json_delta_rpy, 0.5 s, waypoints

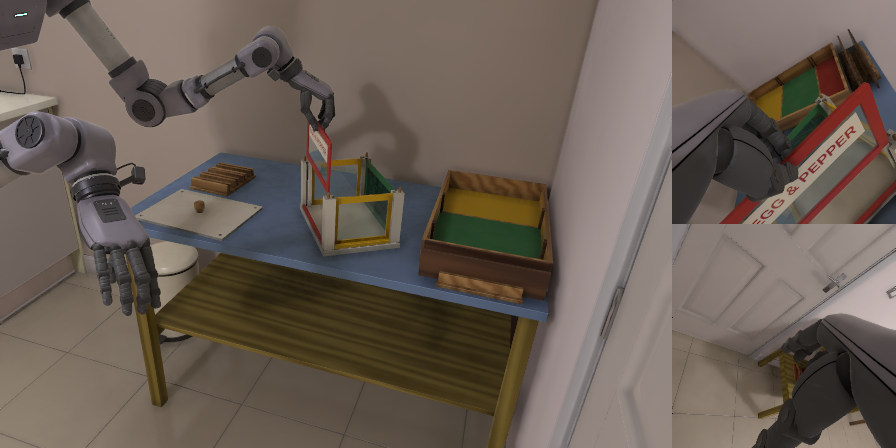R 420 -296 225, -2 -20 -98, 80 -59 11, 96, tips 15 -12 123, 26 105 124, 5 106 125, -16 106 122, -40 102 103. L 600 347 296, 6 5 -100, -99 -16 -7, 0, tips 16 -41 123, 21 -56 124, 5 -52 125, -11 -49 121, -29 -52 109. Base. Camera 787 -886 673, -10 88 -46, 99 13 4

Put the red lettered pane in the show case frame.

{"right": {"position": {"x": 0.0, "y": 0.1, "z": 0.0}, "thumb": {"thumb_x": 0.0, "thumb_y": 0.1, "thumb_z": 0.0}}, "left": {"position": {"x": -1.7, "y": 5.2, "z": -99.1}, "rotation": {"roll": -3.5, "pitch": -1.6, "yaw": 0.1}, "thumb": {"thumb_x": 3.8, "thumb_y": -30.7, "thumb_z": -16.6}, "index": {"index_x": -2.0, "index_y": 20.0, "index_z": -11.0}, "middle": {"middle_x": 0.0, "middle_y": 12.5, "middle_z": -6.9}, "ring": {"ring_x": 0.0, "ring_y": 3.1, "ring_z": -1.1}, "little": {"little_x": -0.2, "little_y": 0.1, "little_z": 0.0}}}
